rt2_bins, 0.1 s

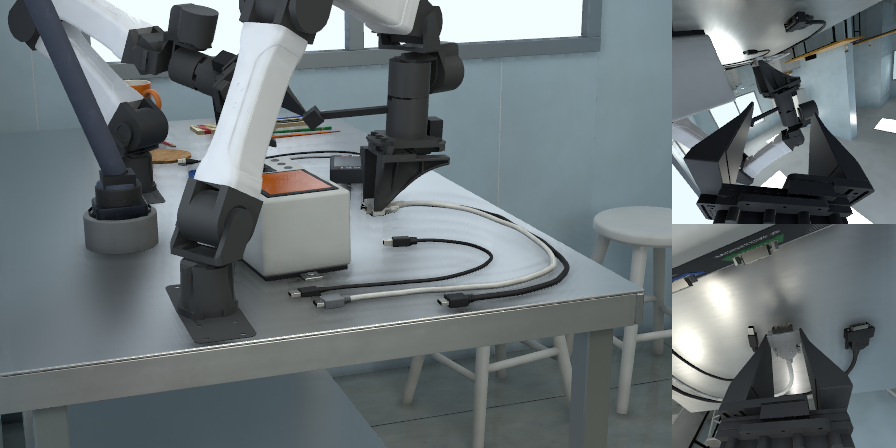R 339 -87 53, -5 2 -100, -1 100 2, 39. L 262 93 130, 64 -73 -24, 74 50 45, 75. Camera -164 -1508 451, 29 92 -28, 95 -30 -1

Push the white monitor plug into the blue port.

0 124 114 130 127 127 133 156 128 128 128 128 128 128 0
